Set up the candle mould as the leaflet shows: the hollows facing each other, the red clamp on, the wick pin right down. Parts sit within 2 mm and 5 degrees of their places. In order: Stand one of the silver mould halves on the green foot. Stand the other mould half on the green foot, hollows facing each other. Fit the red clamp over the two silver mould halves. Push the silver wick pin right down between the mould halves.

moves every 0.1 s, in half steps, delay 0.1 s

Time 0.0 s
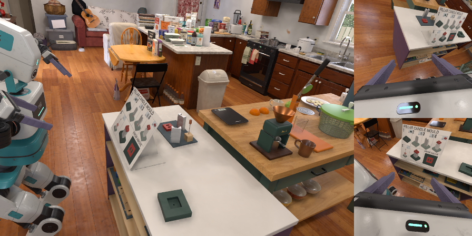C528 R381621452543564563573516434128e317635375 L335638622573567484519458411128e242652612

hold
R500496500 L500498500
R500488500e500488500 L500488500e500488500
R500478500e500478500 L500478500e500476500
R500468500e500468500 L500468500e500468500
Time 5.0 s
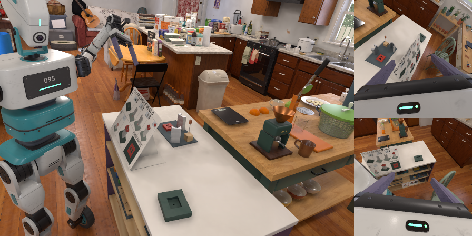C528 R362573409575564515506516401128e263586397 L447590563541567438452458423128e369603623

R500500500 B522499441
B519499449
B515500457
B512500465
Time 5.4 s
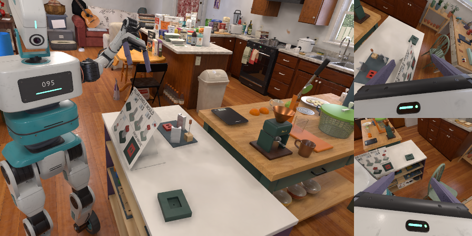C528 R353573402577564501488516402128e252586410 L465590537529567431438458433128e404603608

L499498503 B509500474
R501500502 B506500484
R503500501 L499500503 B503500493
hold
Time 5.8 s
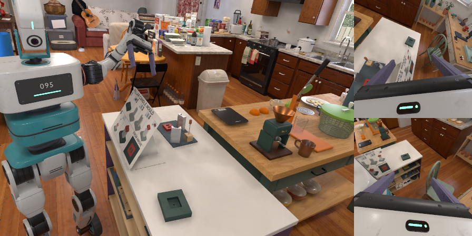C528 R350573401577564497482516403128e250586414 L469589530525567430435459437128e412603603

hold
hold
hold
L524508513500498500500
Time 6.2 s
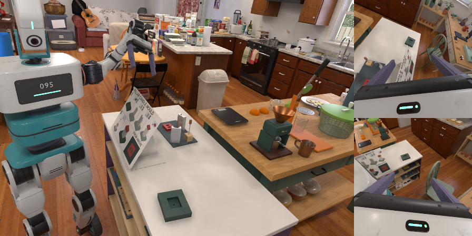C528 R350573401577564497482516403128e250586414 L469589530525567430435458437128e412603603

L551514526503494501495
L569520537507482501500
L579526544510470502490
L579532548512462501500
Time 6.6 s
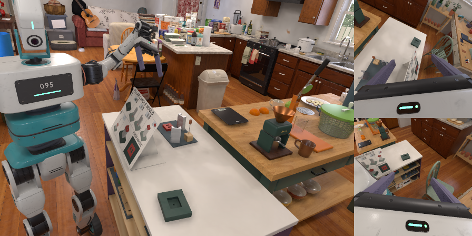C528 R350573401577564497482516403128e250586414 L481593536531569435441460430118e413601603

L577540552514458502495e489482501
L571548554515456504500e489484501
L567556554515456504495
L560562555515456504500
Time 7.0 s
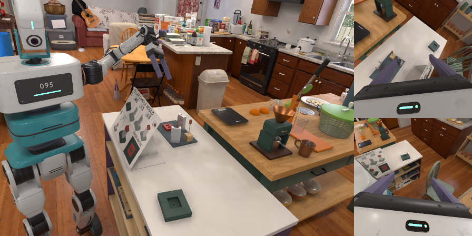C528 R350573401577564497482516403128e250586414 L497603547546576454466467412108e412597603

L556566555516456505495
L551572555514456506500
L549574554514456506494e508478498
L545576556513456509500e519476497
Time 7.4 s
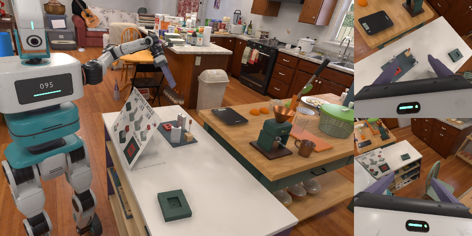C528 R350573401577564497482516403128e250586414 L509618559553582479498476403097e410592603

L543578555513456509495e535476494
L540580554514454511500
L539582552512454512494
L535586549511454513500
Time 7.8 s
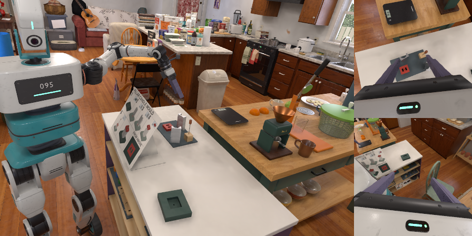C528 R350573401577564497482516403128e250586414 L518635571548587504532487406086e417587602

L532590547511456513496
L528592540510460511500
L522590531507468510500e564512480
L514576520505480506500e542512486
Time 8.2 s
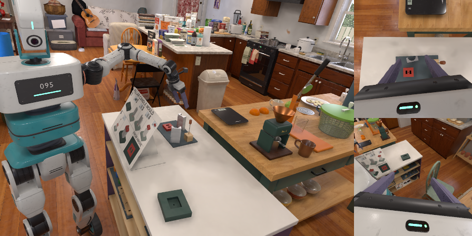C528 R350573401577564497482516403128e250586414 L525657581534591525561499421082e435585597

L507558510e522506491
L502532504e508506498
Le500502500
hold
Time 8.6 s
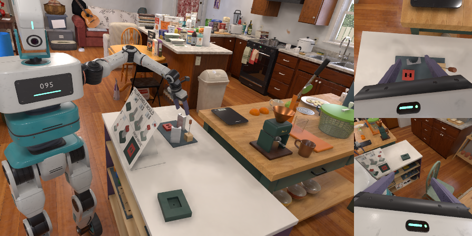C528 R350573401577564497482516403128e250586414 L526665583532591527564500423082e438587596

hold
L502514499
L502534499
L502542499
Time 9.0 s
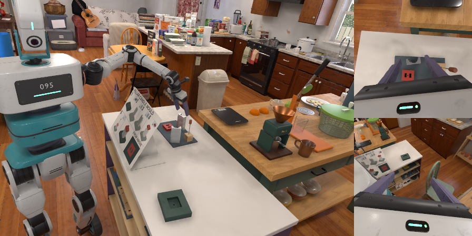C528 R350573401577564497482516403128e250586414 L526667583532591527564500423082e438586596

L502542499
L500538500
L500530500
L500518500
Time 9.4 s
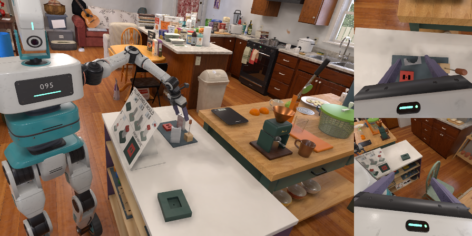C528 R350573401577564497482516403128e250586414 L526676583532591527564500423082e441587595

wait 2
L499498498500500500460
L499500498500500500460
L500500500500500500460
hold
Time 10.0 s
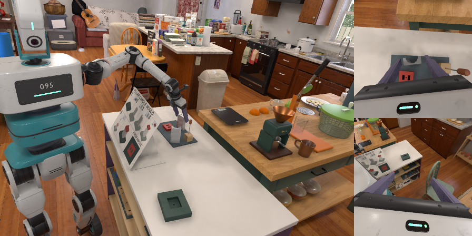C528 R350573401577564497482516403128e250586414 L526677582532591527564500423082e442587595

L500500500500500500460
L500500500500500500490
L500500500500500500490
L500500500500500500490
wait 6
L504492498
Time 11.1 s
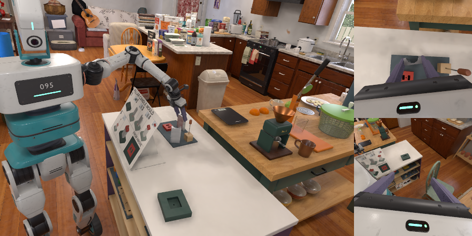C528 R350573401577564497482516403128e250586414 L526677583532591527564500423056e442587595

L509484491
L526478476
L545472460
L560468446500502500500
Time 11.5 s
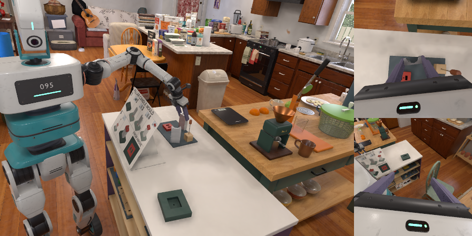C528 R350573401577564497482516403128e250586414 L530674579532591527564500423056e444588594

L569464437
L571462432499504498500
L568462429499506498500
L556466419501508497500
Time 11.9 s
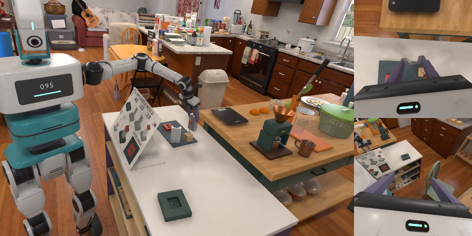C528 R350573401577564497482516403128e250586414 L545666565532591526562500422056e457593586

L542472408501508497500
L527478400501508497500
L511484396500508500500e541512451
L500490395500508500500e535504454
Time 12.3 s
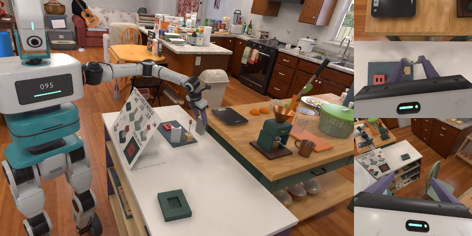C528 R350573401577564497482516403128e250586414 L553661545534591524557500418056e468599574

L493492394499508498500
L486496395499508498500
L480498396500508500500
L476500396500508500500
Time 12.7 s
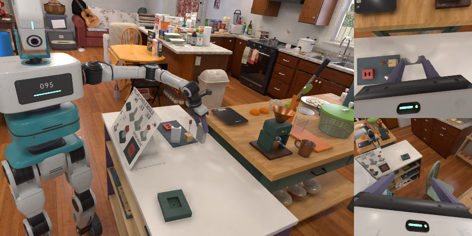C528 R350573401577564497482516403128e250586414 L551660522536591522553500415056e475600564

L473500395498508501500
L470502399498506501500
L469504400500506500500
L467504400500508500500
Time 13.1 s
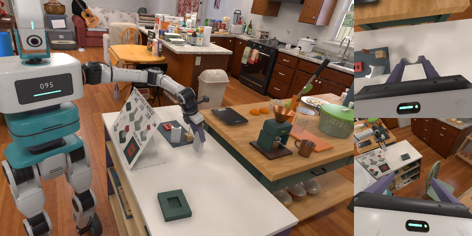C528 R350573401577564497482516403128e250586414 L545660499537591520548500412056e480603552

L463504402500508500500
L463506402500508500500e513502431
L462506400500508500500
L462506400500508500500
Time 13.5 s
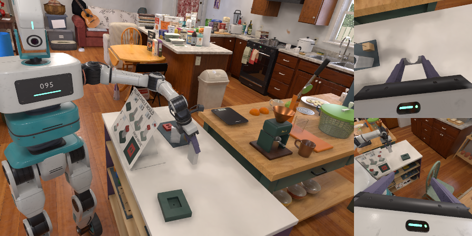C528 R350573401577564497482516403128e250586414 L537662478538591518543500410056e484604537

L462508400500508500500
L463508402499508498500
L463508402497508499500
L462508400498508501500
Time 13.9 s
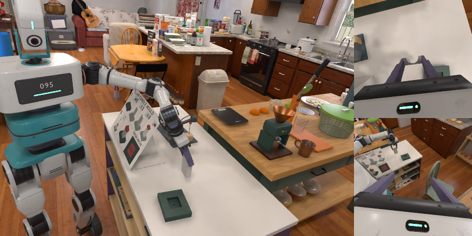C528 R350573401577564497482516403128e250586414 L529664456539591516537500407056e484606520

L462508400500508500500
L462510400499506498500
L464512404499504498500
L470514421
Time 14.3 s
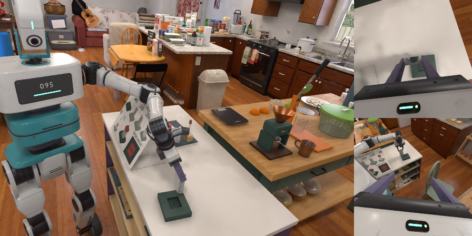C528 R350573401577564497482516403128e250586414 L521666434540591514533500406056e480607501

L478512442
L488510466
L495506485498502501500
L498504496
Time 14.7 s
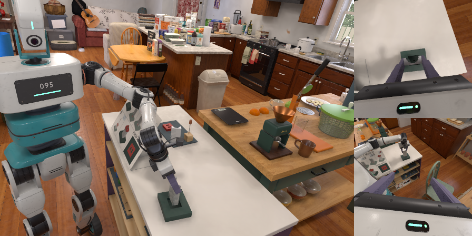C528 R350573401577564497482516403128e250586414 L517669423540591514532500405056e474608487

hold
hold
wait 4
L496506502
L493514504
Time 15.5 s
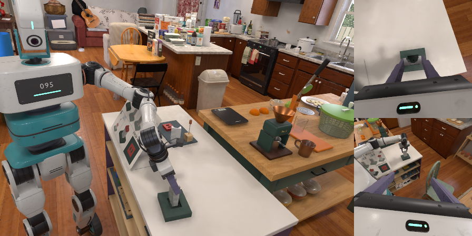C528 R350573401577564497482516403128e250586414 L517669423540591513532500405056e474608487

L495520503
L498520501
L497524499
L497524499
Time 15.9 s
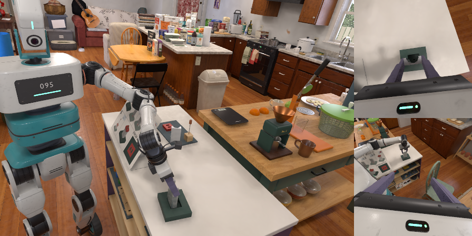C528 R350573401577564497482516403128e250586414 L516673423540591513532500405056e474610488

L500516500
L500504500
hold
hold
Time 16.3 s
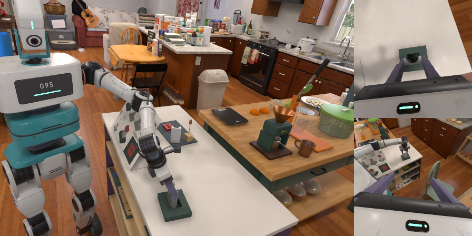C528 R350573401577564497482516403128e250586414 L516676423540591513532500405056e473611488

L500504500500500500520
hold
hold
hold
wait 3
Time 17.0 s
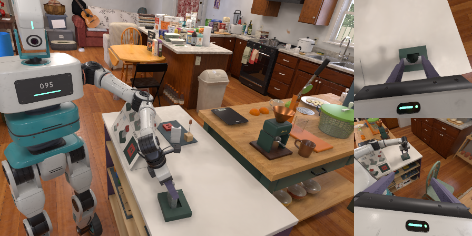C528 R350573401577564497482516403128e250586414 L516676423540591513532500405056e473611488

hold
hold
hold
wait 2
L501472502
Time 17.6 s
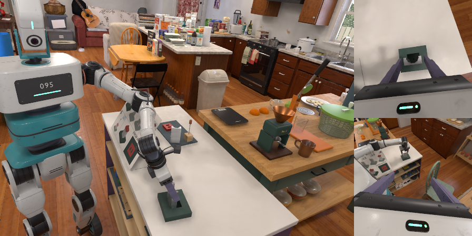C528 R350573401577564497482516403128e250586414 L516677423540591513532500405076e473612488

L502442504500504500500
L503418512501512502500
L509410522501522502500
L517416539499532503500
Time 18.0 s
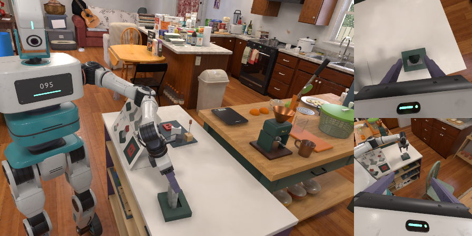C528 R350573401577564497482516403128e250586414 L516663425540591511526500403076e476607490

L523432556500540504500
L529452573500542504500
L530470583500544504500
L529488591502544504500
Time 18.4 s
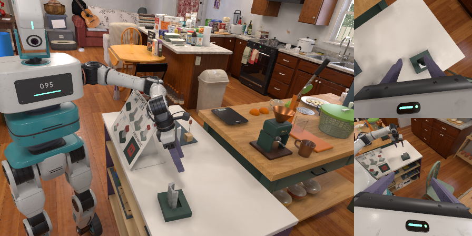C528 R350573401577564497483516403128e250586414 L521650438540592498496500400076e483601509

L526498594502544504503
L520504595503544505500
L512506597503544505500
L506510598502546504500
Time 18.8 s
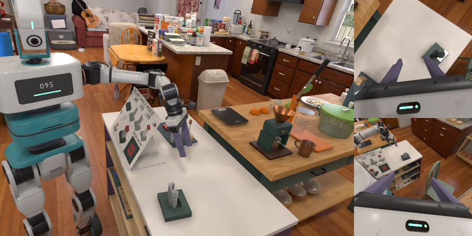C528 R350573401577564497483516403128e250586414 L526650459535593486463500407078e484601536

L501510598502546504500
L497512599502544504500
L493514599502544504500
L489516599504544505500
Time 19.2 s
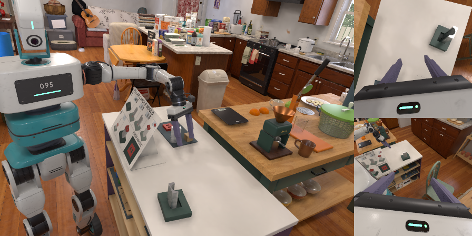C528 R350573401577564497483516403128e250586414 L526652480526594477434500425079e477600560

L486516598504546505500
L486516598504546503500
L484516599503544501503
L482518600504544503500
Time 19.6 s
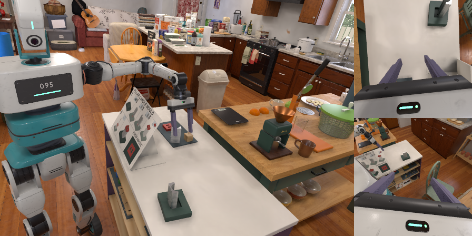C528 R350573401577564497482516403128e250586414 L523655502516595472413500452079e466596577

L484520599505546502500
L484522599505544502500e461492535
L483522597503540501500e463496529
L485522592503530501500
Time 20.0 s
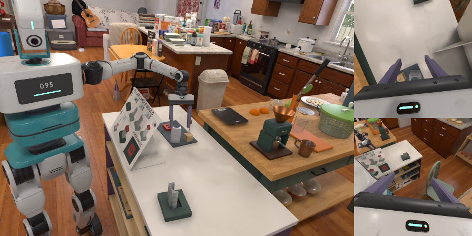C528 R350573401577564497482516403128e250586414 L520660524505595470402500482082e456593586

L487524582503518501500
L492524557
L495520531
L498510514502500499500
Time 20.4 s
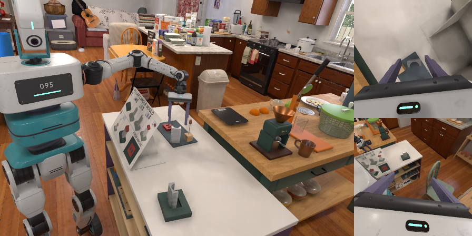C528 R350573401577564497482516403128e250586414 L517665539502596471400500494082e449591591

hold
L500500500
hold
L500504500
L500526500500502500500
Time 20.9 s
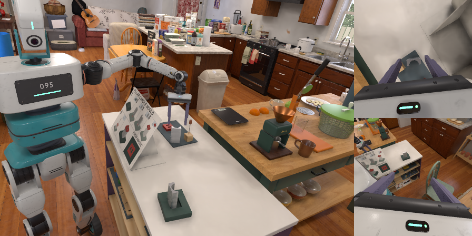C528 R350573401577564497482516403128e250586414 L517665540502596471400500494082e448591592

L498548501
L499554503
L499546503
L500526500
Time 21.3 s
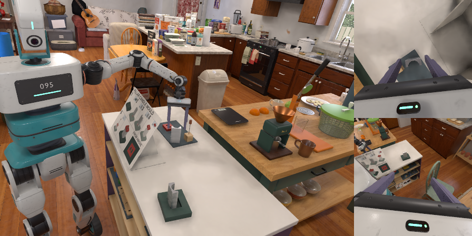C528 R350573401577564497482516403128e250586414 L517674540501596471400500495082e450591591

hold
hold
L500500500500500500460
L500500500500500500460
L500500500500500500460
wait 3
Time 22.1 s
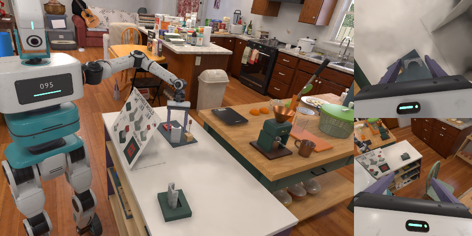C528 R350573401577564497482516403128e250586414 L517677540502596471400500495082e450591590

hold
L500500500500500500460
L500500500500500500490
L500500500500500500490
L500500500500500500490
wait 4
L503494496
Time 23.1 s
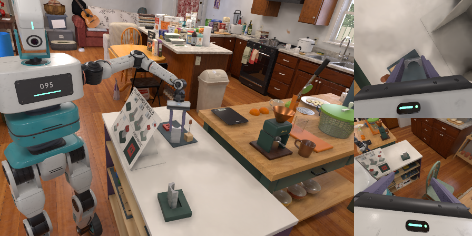C528 R350573401577564497482516403128e250586414 L517677540502596471400500495056e450591590

L505486488
L514480464
L525480441500498500500
L535478421500486500500
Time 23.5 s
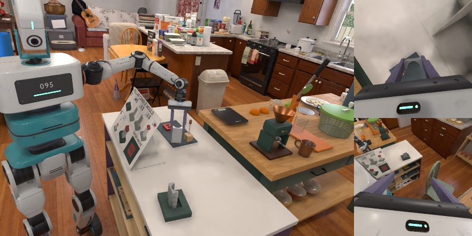C528 R350573401577564497482516403128e250586414 L519674535501596471400500495056e452592589

L540474409500470500500
L537474404500456500500
L534476401499448498500
L528480399499444498500
